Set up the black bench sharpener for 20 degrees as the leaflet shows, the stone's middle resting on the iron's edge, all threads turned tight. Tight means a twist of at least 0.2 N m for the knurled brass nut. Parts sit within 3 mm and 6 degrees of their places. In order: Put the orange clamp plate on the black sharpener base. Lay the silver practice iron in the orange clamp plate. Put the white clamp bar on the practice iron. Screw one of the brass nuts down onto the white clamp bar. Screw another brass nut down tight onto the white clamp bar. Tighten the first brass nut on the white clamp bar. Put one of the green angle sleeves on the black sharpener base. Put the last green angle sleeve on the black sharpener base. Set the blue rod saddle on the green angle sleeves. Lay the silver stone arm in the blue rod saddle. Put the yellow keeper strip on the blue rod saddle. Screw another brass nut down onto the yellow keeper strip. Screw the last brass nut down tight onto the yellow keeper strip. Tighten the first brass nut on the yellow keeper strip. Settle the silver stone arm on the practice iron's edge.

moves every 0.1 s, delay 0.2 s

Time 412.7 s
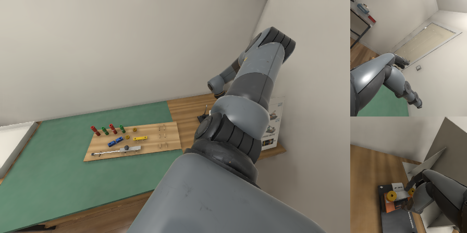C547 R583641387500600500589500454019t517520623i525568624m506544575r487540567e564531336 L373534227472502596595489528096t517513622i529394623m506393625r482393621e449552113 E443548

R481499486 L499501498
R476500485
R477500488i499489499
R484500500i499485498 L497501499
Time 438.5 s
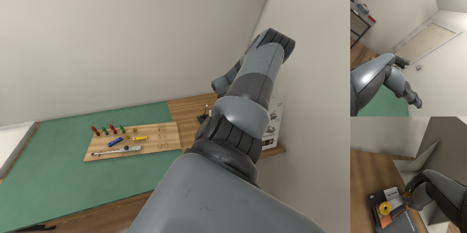C547 R586642383500600500578500437016t516531623i525563624m506564624r487541561e564531337 L373534227472502596595489528096t517513622i529394623m506393625r482393621e449552113 E443548

R501499500500520500500
R501500500500524500500i498481493r500501498
R500500499500523500500
R499499499500515500500
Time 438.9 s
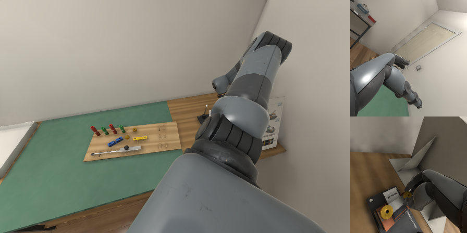C547 R586642383500600500567500426016t514531623i525562624m506565624r487542558e564534338 L373534227472502596595489528096t517513622i529394623m506393625r482393621e449552113 E443548

Rt513537482i499484494m500479490r500501500
hold
hold
R499500499500506501500t515538482
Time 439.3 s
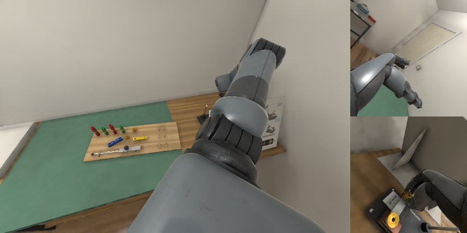C547 R586642383501600500550500413015t510532622i525561624m506566624r486543556e564537339 L373534227472502596595489528096t517513622i529394623m506393625r482393621e448552113 E443548

R499500499500510501500
R498499498500507500500
R497499498
hold
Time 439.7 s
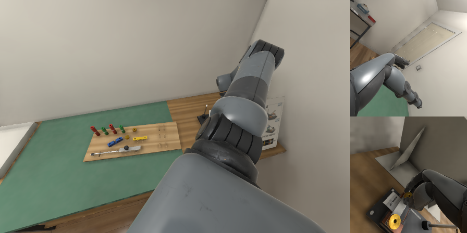C547 R587642383500600500543500410014t516532623i525560623m506566624r486543556e564538339 L373534227472502596595489528096t517513622i529394623m506393625r482393621e449552113 E443548

Rt497526486i499488495m500479491
R498499500500500500500t496517490i499485494 B500500500
Rt496517490
Rt497517490i498482493m500484492
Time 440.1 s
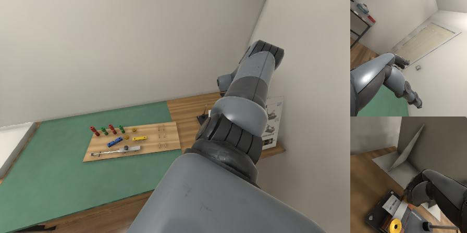C547 R587642382501600500541499409000t527552617i525558623m506560623r486543556e563538339 L373534227472502596595489528096t517513622i529394623m506393625r482393621e448552113 E443548

Rt498518490i498480492
Rt499517490
R497498505t498508495i499485494m500491495r500499501
Rt496486504i500500499m500506500r500498506
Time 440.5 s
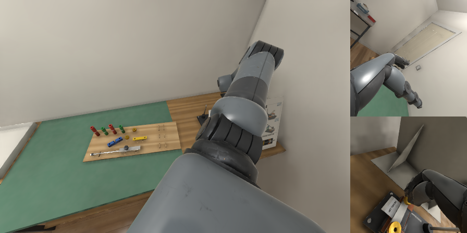C547 R588642381501600499541498409000t523554616i525561624m506555622r486543556e564538339 L373534227472502596595489528096t517513622i529394623m506393625r482393621e448552113 E443548

Rt494467507i501512501m500517502r500499507
Rt494462507i501515501m500518502r500498509
Rt494456507m500515502r500499505
R493499509t494454506i501505500r500499503 L498501501
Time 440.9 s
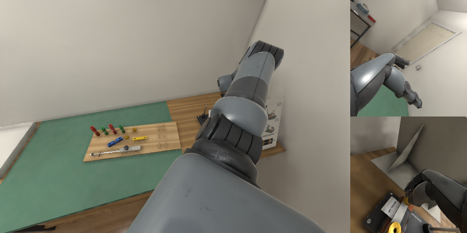C547 R588642381502600498541498409000t522552616i525564625m506561623r487541561e564538339 L373534227472502596595489528096t517513622i529394623m506393625r482393621e448552113 E443548

Rt494451504m500502500
R491500513502499501500t494448504 L497501504
R489503509t492455500i500499499
Rt499501501
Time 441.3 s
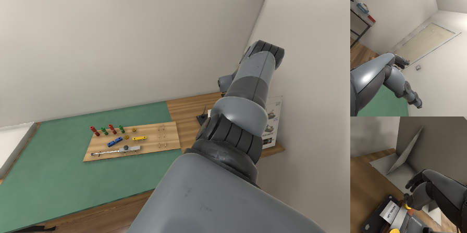C547 R589641381502600499541498409026t522533620i526576625m506575625r487540567e563538340 L373534227472502596595489528096t517513622i529394623m506393625r482393621e448553114 E443548

R501499499t501513501 L501499499
R504499499t501517501 L502499501
R504500499t501514500
Rt501508500
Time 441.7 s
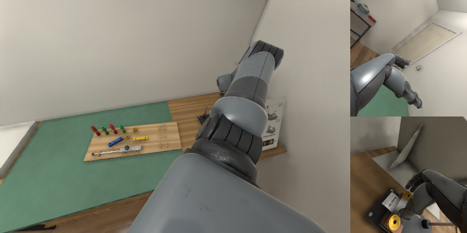C547 R587642382501600499541499409054t515504623i526575625m506575625r487540567e564538339 L373534227472502596595489528096t517513622i529394623m506393625r482393621e449553113 E443548

hold
R499499500
L500500498
R499500500 L500500498
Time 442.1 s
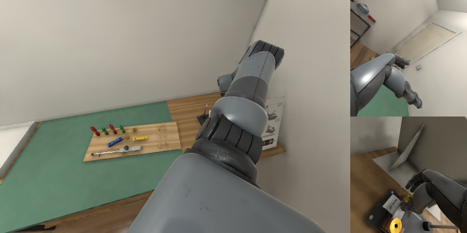C547 R588642382501600499541499409041t516518624i526575624m506575625r487540567e564538339 L373534228472502596595489528096t517513622i529394623m506393625r482393621e448552113 E443548

hold
R499500501 L500499500
hold
hold
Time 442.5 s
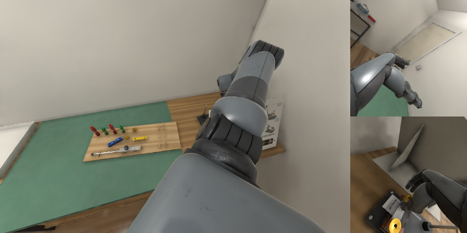C547 R588642382501600500541499409040t517518624i526575624m506575625r487540567e564538339 L373534227472502596595489528096t517513622i529394623m506393625r482393621e449552113 E443548

hold
R497491501502497500500
R494482503503494500500t501508499i500496500m500496499r500500499
R495484503504490498500t500502500i500498500m500498500r500500501
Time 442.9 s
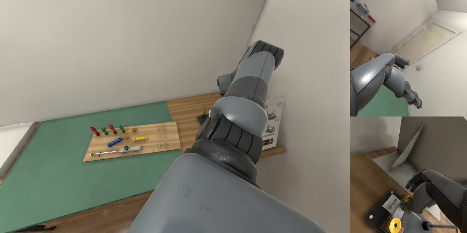C547 R587642382501600500542499409040t517518624i526575624m506575625r487540567e564538339 L373534227472502596595489528096t517513622i529394623m506393625r482393621e449552113 E443548

R497491503506486496500t501508499i500496500m500496500r500500499
R497497504506485495500t500498500i500501500m500500501r500500501
R497500505506484495500
R498501504506483495500
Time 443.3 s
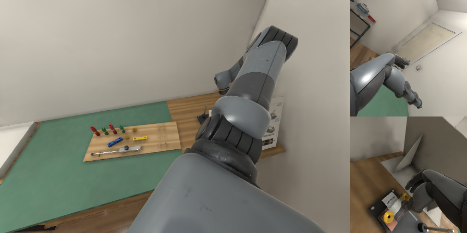C547 R586636384504600508557504418031t517524623i526571624m506572624r487540566e565530336 L373534227472502596595489528096t517513622i529394623m506393625r482393621e449552113 E443548

R498500504506484494500
R498500504505484493500
R497500504504483494500
R497500504502483494500
